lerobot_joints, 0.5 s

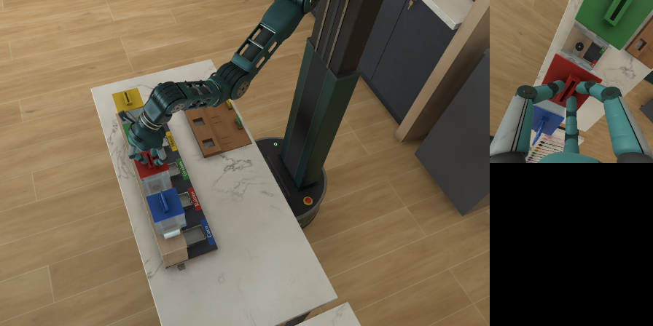R joints -26 56 67 -17 -85 -159, 645 232 342, 2 -1 -100, -100 1 -2, 20, tips 0 -21 153, 14 8 152, -15 9 151. Torso joints 724. Base. Camera 718 933 1347, -27 -49 -83, -92 40 6
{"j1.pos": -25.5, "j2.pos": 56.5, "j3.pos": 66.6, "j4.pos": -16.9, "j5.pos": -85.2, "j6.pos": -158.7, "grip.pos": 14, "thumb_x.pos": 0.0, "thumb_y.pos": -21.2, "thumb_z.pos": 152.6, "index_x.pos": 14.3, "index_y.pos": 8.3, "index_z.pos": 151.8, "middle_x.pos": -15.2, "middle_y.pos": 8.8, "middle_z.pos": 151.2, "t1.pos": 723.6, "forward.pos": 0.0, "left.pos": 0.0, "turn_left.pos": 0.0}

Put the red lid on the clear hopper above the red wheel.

{"j1.pos": -25.9, "j2.pos": 55.2, "j3.pos": 67.3, "j4.pos": -18.0, "j5.pos": -84.2, "j6.pos": -157.6, "grip.pos": 4, "thumb_x.pos": 0.0, "thumb_y.pos": -9.3, "thumb_z.pos": 147.6, "index_x.pos": 9.2, "index_y.pos": 0.2, "index_z.pos": 148.7, "middle_x.pos": -13.2, "middle_y.pos": 1.8, "middle_z.pos": 149.2, "t1.pos": 723.6, "forward.pos": 0.3, "left.pos": 0.0, "turn_left.pos": 0.0}
